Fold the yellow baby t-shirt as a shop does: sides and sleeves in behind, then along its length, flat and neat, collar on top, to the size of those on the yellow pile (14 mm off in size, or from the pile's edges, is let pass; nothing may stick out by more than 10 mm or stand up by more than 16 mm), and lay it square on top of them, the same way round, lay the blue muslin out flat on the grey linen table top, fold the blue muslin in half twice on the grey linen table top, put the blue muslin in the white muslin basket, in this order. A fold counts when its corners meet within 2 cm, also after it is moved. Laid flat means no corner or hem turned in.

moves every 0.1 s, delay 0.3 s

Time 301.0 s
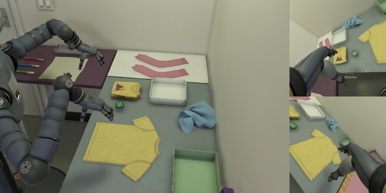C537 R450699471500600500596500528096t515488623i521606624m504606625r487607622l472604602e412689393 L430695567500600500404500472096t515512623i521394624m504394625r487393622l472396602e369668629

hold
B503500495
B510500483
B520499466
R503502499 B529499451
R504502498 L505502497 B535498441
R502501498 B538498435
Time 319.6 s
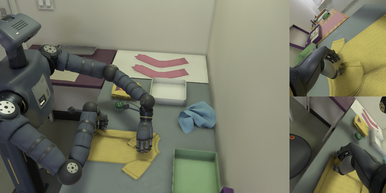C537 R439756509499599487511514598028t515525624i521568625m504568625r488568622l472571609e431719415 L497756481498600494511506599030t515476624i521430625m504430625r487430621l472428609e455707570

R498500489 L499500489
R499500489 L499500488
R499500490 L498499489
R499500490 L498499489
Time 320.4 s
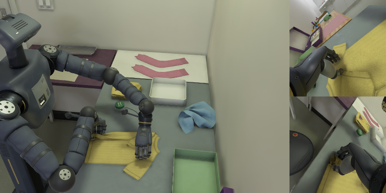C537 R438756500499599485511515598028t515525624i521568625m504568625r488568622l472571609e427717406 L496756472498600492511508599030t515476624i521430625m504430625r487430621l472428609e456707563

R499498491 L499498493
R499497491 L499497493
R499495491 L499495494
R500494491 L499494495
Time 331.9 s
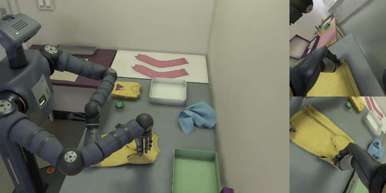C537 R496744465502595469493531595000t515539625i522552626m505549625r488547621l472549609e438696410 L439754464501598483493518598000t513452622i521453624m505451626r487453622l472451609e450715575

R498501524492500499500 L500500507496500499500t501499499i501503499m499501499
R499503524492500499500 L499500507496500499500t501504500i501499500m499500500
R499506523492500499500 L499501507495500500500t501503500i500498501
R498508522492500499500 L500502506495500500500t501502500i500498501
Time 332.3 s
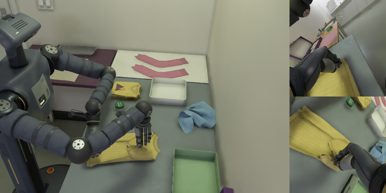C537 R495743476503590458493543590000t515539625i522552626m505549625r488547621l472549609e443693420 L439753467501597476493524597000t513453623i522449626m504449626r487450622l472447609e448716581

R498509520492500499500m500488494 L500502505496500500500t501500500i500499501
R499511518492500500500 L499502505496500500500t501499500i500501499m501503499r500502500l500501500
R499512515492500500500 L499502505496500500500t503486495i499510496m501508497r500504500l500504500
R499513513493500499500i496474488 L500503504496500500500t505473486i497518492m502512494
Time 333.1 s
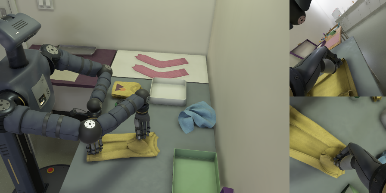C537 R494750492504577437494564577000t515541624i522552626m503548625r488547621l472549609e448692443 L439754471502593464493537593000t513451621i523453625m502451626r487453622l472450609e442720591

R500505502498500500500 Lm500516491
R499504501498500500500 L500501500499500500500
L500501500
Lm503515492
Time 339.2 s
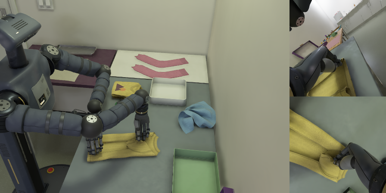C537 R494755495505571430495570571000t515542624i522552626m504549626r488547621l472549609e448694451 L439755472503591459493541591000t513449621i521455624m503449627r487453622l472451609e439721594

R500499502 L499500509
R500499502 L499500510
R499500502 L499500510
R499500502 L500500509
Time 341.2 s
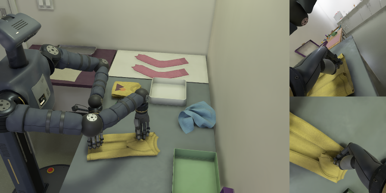C537 R494755497505571430495570571000t515542624i522552626m504549626r488547621l472549609e448694453 L438756482503591459493541591000t513453620i524450626m503449626r487449622l472447609e436717603

R499498501t500483500i499516500m501520500r500520500l500523500 L500499499503500500500t500544501i500460501m500463500r499462500l500465498
R499498501t501479501i499518500m501518501l502515499 L500497498504500500500t501531499i498469499m502476498r501471498l503475495
R499498502t500484501i499511499 L500497498505500500500t502516498i498482497m503487497l503487496
R500498503t500495500i500503499m500503500r500504500l501502499 L500498498506500500500t503509499i498492497r501493499l502493497
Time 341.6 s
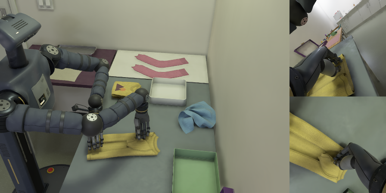C537 R494754497505571430495570571000t514543623i522555627m503553625r487554622l471556610e448694453 L438755482502592461493540592022t511471624i526437629m501432629r487437624l469432612e437717603

R500497504i500499499 L500498497506500500500t503505500i498496498
R499497505 L500497497506500501500t502501501i499496498l500497499
R499497505 L501497497506500501500t500498501i499496498
R500497505501499500500 L501498497506500500500t500497501i500496498
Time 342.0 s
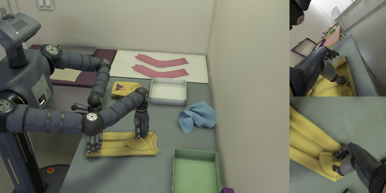C537 R494754498504571430495570571031t515523624i521570625m504569625r488569622l472571609e448694454 L438755481502595468493533594080t513502623i523408628m503406626r488407622l472407608e440715600

R500497505502499500500 L500499497506500500500i500496497m500501499
R500496507504500500500 L500499497504500500500t500498500i499497497
R500496509505500500500 L501499497503500500500
R499496509506500500500e501497497 L501499497502500500500i500500499
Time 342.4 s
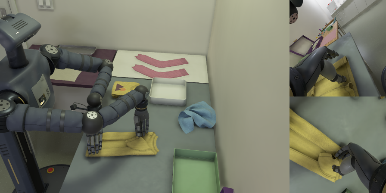C537 R494752500505571430494570571030t515524624i521570625m504569625r487570622l472572609e448693455 L439754480502597476493524597081t515502624i522408628m503405626r487405622l472404607e444713595

R499496510507500500500 L500499498502500500500
R500496508507500500500 L500499498502500500500
R500496507507500501500 L500499497502500500500
R500494506508500501500 L500500497502500501500
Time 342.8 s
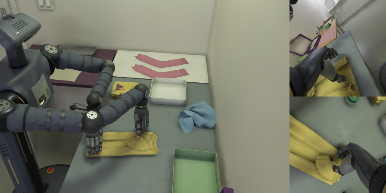C537 R494751504505576436494565576030t515524624i521570625m504569625r487570622l472572609e448692455 L439753479501598481493519598080t515501624i521405625m503406625r487405622l472404607e446712591

R499493503509500501500e502496487 L501500497502500501500
R499491501509500501500e502492484 L501499497502500500500
R499489501509500500500e501496484 L500499497502500500500
R499488501509500500500e501499486 L500500498502500500500
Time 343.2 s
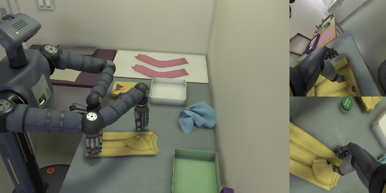C537 R494749508504583445494556583030t515524624i521570625m504569625r487570622l472572609e448692453 L439753478501599484493516599079t515500624i521406625m503406625r487405622l472404607e448712589

R499489501509500501500e500501487 L500500498502500500500
R499490501507500501500e499501489
R499492499505500501500e500499492 L500500499501500500500
R499494500504500500500 L500500499
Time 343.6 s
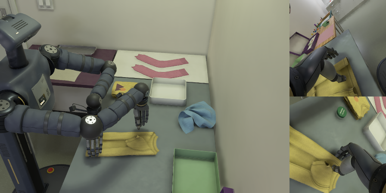C537 R493745509504590457493544590030t515524624i521570625m504569625r487570622l472572609e449691446 L439753477500599488493512599079t515500624i521406625m503406625r487405622l472404607e449711587

R500495500 L500500499
R499498500501500500500
hold
R500500500
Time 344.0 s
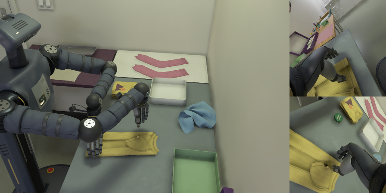C537 R493741509503594465493535593030t515524624i521570625m504569625r487570622l472572609e448690441 L439753477500599489493511599079t515500624i521406625m503406625r487405622l472404607e450710585

hold
hold
R500500498501500500500
R500501496503500500500
R500503493505500501500
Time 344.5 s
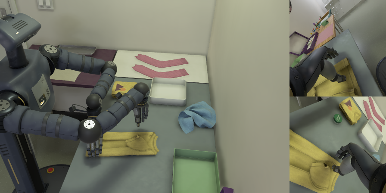C537 R493741509503594466493534594030t515524624i521570625m504569625r487570622l472572609e448690441 L439753477500599489493511599079t515500624i521406625m503406625r487405622l472404607e450711585

R501504491507500501500
R501505490509500501500
R501506489511501501500
R501508488513500501500
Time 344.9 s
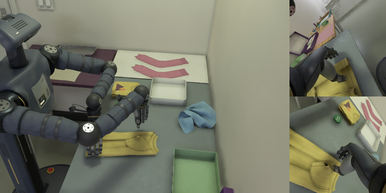C537 R493741507502596471492529595030t515524624i521570625m504569625r487570622l472572609e448692438 L439753477500599489493511599079t515500624i521406625m503406625r487405622l472404607e450711585

R501508487515500501500
R501510489516500501500
R501511491515500501500
R501511494513500501500
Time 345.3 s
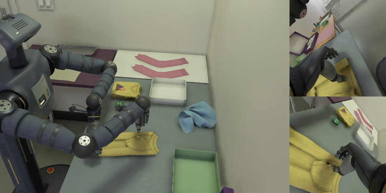C537 R493744503501599489492511599030t515524624i521570625m504569625r487570622l472572609e445698429 L439753477500599489493511599079t515500624i521406625m503406625r487405622l472404607e450711585

R501512496511500501500
R501514499
R500514501
R500510504500500500500
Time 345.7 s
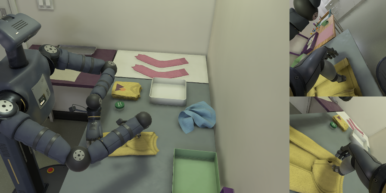C537 R494749500499599511492489599030t515524624i521570625m504569625r487570622l472572609e440708422 L439753477500599489493511599079t515500624i521406625m503406625r487405622l472404607e450711585

R500506505
R500503509
R500501512
R500500514
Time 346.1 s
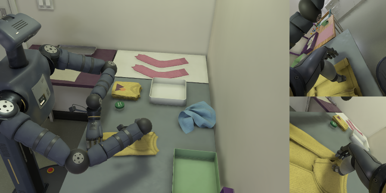C537 R494754501499599514493486599030t515524624i521570625m504569625r487570622l472572609e438712422 L439753477500599489493511599079t515500624i521406625m503406625r487405622l472404607e450711585

R500500515e504497509
R500500515e504496509
R500499515
R500499514
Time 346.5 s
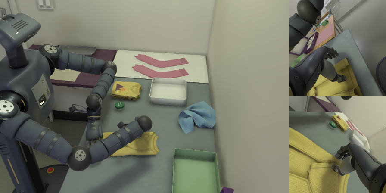C537 R494755506499599514493486599030t515524624i521570625m504569625r487570622l472572609e439712426 L439753477500599489493511599079t515500624i521406625m503406625r487405622l472404607e450711585

R500499512 L500500500
R499497509
R498494507
R497489506
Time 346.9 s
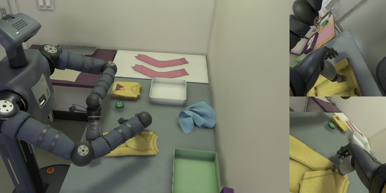C537 R494755513499599514493486599030t515524624i521570625m504569625r487570622l472572609e441711430 L439753477500599489493511599079t515500624i521406625m503406625r487405622l472404607e450710585

R497486504
R498487502
R498489501
R498491501
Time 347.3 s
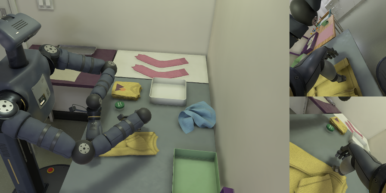C537 R493751516499599514493486599030t515524624i521570625m504569625r487570622l472572609e441710432 L439753477500599489493511599079t515500624i521406625m503406625r487405622l472404607e450710585

R499494501
R499497500
hold
R500500500
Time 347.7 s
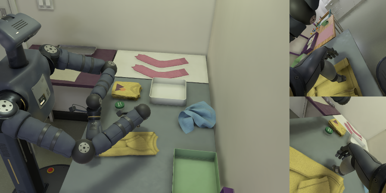C537 R492747516499599514493486599030t515524624i521570625m504569625r487570622l472572609e442708431 L439753477500599489493511599079t515500624i521406625m503406625r487405622l472404607e450710585

hold
R500500500t500495500i500505500m500505500r500505500l500505500 L500499500501500500500t500495500i500505500m501505500r500503500l500503501
R500498497500501500500t500487500i500513500m500513500r500512500l500513500 L500498501501499500500t500494500i500506500r500510500l500509503
R499496494499503500500t500486500i500514500m500514500r500513500l500514500 L500497502t500494500i500506500m500505500l500508502
R499494490498504500500r500510500 L500496503501498500500t500494500i500506500m500505500r500504500
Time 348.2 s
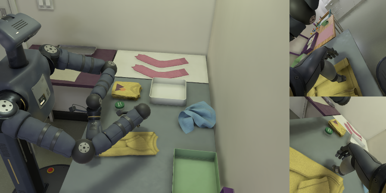C537 R492746516499599514493486599031t515524624i521570625m504569625r487570622l472572609e442708431 L439753477500599489493511599079t515500624i521406625m503406625r487405622l472404607e450710585

R499493486498505501500 L501494504502496500500t500499500i500501500m500500501r500502500
R498491481497507501500 L501492506503495500500t500489500i499506500m500503500
R498489477496509500500e496490475 L501491508503495500500t500498500i500501500m500503500e503491503
R498489474496510500500e495488473 L501491510503494501500t501489500i500506500
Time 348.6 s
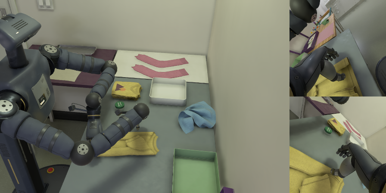C537 R492744513499599512497488599059t515510624i521584625m504584625r487584622l472587609e442707428 L440751478501600491490509599064t515493624i521414625m504413625r487414622l473413609e450710585

R497490471495511501500 L502492512504493501500t500503500i500499500
R497492470495511501500 L502493513504493501500
R496495470495511501500 L502495514504493500500
R495498467497512500500 L504496516503490500500
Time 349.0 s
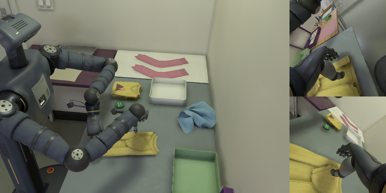C537 R491740502500600506512494599060t515509624i521584625m504584625r487585622l472587609e440704418 L440748482500600496481504598053t515485624i521418625m504415625r487415622l473413609e451707586

R494500464499513500500 L506498518501487500500
R492501461500513501500 L508499520500485500500
R491503460499513501500 L510499522500484500500
R490504462499513500500 L512499522501484500500
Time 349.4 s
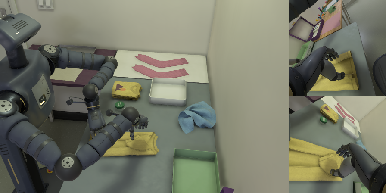C537 R489738488500600501530499596060t515509624i521584625m504584625r487585622l472587609e435701406 L442745489500600500467500594059t515490624i521416625m504416625r487415622l472413609e450705590

R489503467500513500500 L513500520501484500500
R489504477500513500500e479496479 L513500516500484500500
R490505487500513500500 L513500511500485500500
R489505495500513500500 L514501507500486500500
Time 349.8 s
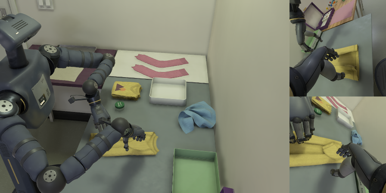C537 R485740471500600500548500588060t515509624i521584625m504584625r487585622l472587609e424701392 L447745498500600500445500584059t515490624i521416625m504416625r487415622l472413609e446706598

R486506500500513500500 L514502505500487500500
R482508502500513501500 L514502503501487500500
R479509503500513501500 L515502502501488500500e504500494
R479508503500512500500 L515503501500489499500e503500494
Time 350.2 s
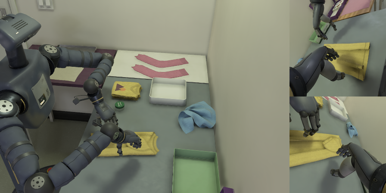C537 R480742466500600501565499576060t515509624i521584625m504584625r487585622l472587609e416700385 L453745503500600500428500569059t515490624i521416625m504416625r487415622l472413609e444707600

R480507503499510500500 L513503501500490499500
R482507503499508500500 L511503500500491500500
R485506503500507500500 L509502499500493500500
R489505502500505500500 L507502499500495500500
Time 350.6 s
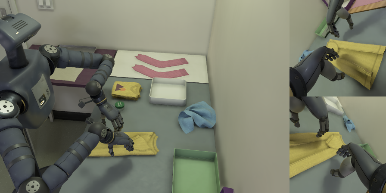C537 R471745467500600500578500562060t515509624i521584625m504584625r487585622l472587609e412702382 L459747504500600500416500555059t515490624i521416625m504416625r487415622l472413609e445707598

R492503501500503500500 L505501500500497500500
hold
hold
L500500500
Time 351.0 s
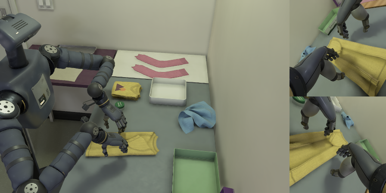C537 R466748468500600500584500555060t515509624i521584625m504584625r487585622l472587609e410705382 L463748503500600500411499546059t515490624i521416625m504416625r487415622l472413609e446708596

hold
B499500500
B491500500
B476500500
R497499501500500500500 B461500500
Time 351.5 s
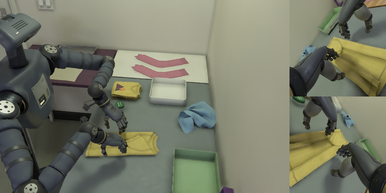C537 R465748468500600500584500554060t515509624i521584625m504584625r487585622l472587609e409705382 L463748504500600500411500546059t515490624i521416625m504416625r487415622l472413609e446709596

R494497501 B453500500
B451500499
B457500499
B469500500
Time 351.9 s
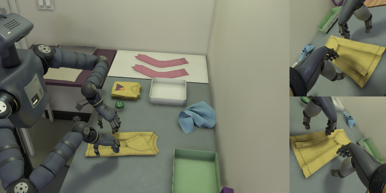C537 R453748469499600500584501554060t515509624i521584625m504584625r487585622l472587609e400705383 L452748505499600500411499546059t515490624i521416625m504416625r487415622l472413609e436709597

B486500500
hold
hold
hold
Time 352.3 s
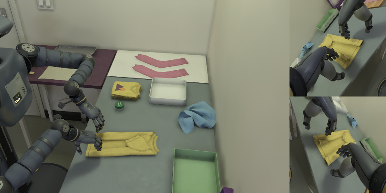C537 R435747471500600500584500554060t515509624i521584625m504584625r487585622l472587609e381705385 L434747507500600500411500546059t515490624i521416625m504416625r487415622l472413609e418709599

hold
hold
hold
hold
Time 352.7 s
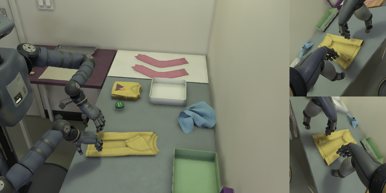C537 R437748470500600500584500554060t515509624i521584625m504584625r487585622l472587609e381705385 L435748506500600500411499546059t515490624i521416625m504416625r487415622l472413609e417709599

R500504500 L500504500
R500507500 L499507500
R500511500 L500511501
R500514500 L501514501
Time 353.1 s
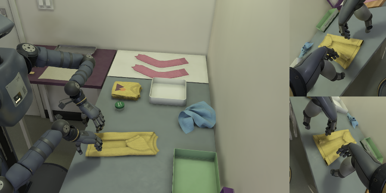C537 R437748470500600500584500554060t515509624i521584625m504584625r487585622l472587609e381705385 L435748506500600500411500546059t515490624i521416625m504416625r487415622l472413609e417709599

R501515500 L500515501
R501513500 L500514500
R500511500 L500511500
R500509500 L500509500
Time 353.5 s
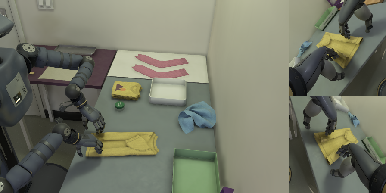C537 R436753470500600500584500554060t515509624i521584625m504584625r487585622l472587609e380707385 L435753507500600500411499546059t515490624i521416625m504416625r487415622l472413609e416711599

R500505500
L500501501500499500500
Rm501500500
L500501500
